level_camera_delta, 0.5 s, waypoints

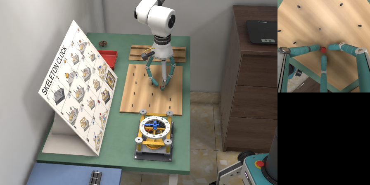R 72 920 1131, 1 100 0, -12 0 99, 25, tips 0 -19 199, 17 10 199, -16 10 200. Base. Camera 946, -1 65 76, 100 2 0

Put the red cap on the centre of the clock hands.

R500506501500500500495t500504500i497498500m505497500 B500500500
